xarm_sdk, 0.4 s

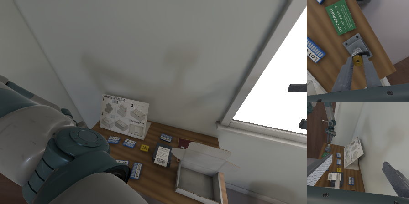R 542 -59 600, -18 93 -33, 95 25 19, 128. L 70 648 125, 0 -1 -100, -100 -3 0, 25. Base. Camera 114 63 781, 56 55 -62, 70 -71 0
right.set_servo_cartesian([542.3, -58.6, 600.2, 150.2, -67.7, 132.5])
right.set_gripper_position(850)
left.set_servo_cartesian([69.8, 648.3, 125.2, -179.8, -0.3, -88.0])
left.set_gripper_position(163)
base.move(0.0, 0.0, 0.0)

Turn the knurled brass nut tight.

right.set_servo_cartesian([542.9, -58.9, 600.0, 150.1, -67.8, 132.7])
left.set_servo_cartesian([69.4, 647.9, 125.1, -179.7, 0.1, -145.8])
left.set_gripper_position(124)
base.move(0.1, 0.1, 0.0)
